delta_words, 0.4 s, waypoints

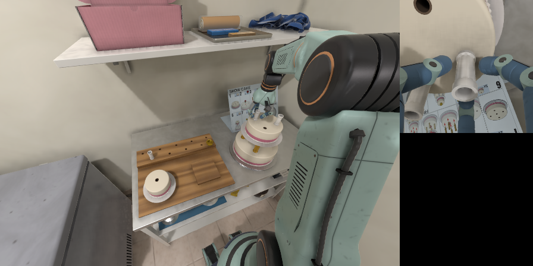R 286 405 539, 4 99 14, -77 -6 64, 32, tips 0 -25 146, 20 12 146, -21 12 146. Base. Head -21 45. Camera 683, 0 71 71, 100 0 0

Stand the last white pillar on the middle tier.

R up 3 open 11t500495500i506504500m495503500
